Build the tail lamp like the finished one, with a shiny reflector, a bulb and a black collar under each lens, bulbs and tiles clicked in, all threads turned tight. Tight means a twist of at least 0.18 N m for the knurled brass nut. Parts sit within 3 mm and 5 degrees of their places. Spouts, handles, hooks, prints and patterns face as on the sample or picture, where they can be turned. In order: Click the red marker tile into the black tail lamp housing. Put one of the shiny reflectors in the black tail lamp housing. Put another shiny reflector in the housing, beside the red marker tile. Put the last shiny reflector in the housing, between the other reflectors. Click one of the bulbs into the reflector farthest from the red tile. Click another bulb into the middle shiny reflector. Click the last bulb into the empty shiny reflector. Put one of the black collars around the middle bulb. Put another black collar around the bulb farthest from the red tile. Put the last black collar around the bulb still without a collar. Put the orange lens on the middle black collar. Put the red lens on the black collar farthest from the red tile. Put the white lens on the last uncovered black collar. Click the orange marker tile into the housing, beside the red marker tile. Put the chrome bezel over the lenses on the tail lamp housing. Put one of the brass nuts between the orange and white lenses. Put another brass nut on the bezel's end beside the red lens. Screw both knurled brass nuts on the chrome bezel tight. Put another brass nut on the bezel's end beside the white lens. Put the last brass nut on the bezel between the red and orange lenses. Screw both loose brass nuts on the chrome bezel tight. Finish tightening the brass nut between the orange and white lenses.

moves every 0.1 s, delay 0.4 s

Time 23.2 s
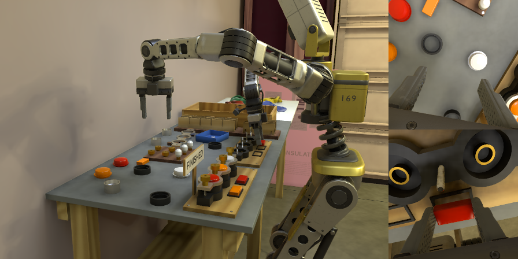C513 R571595607521598496532497595049e575514674 L469557528499599515600500508070e530499480

L483518482502466502500
L483518482502465502500e501512493
L483518482502465502500
L483519481501465502500
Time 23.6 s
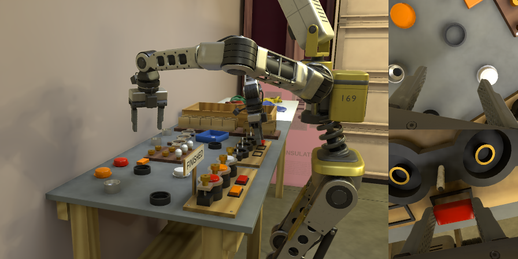C513 R571595607521598496531497595049e575514674 L462564521491598517586500551070e530504476

L484519481501466503500e498510499
L484518481501466503500e497512500
L484519479501465503500e495508504
L484518480500465503500e493505509
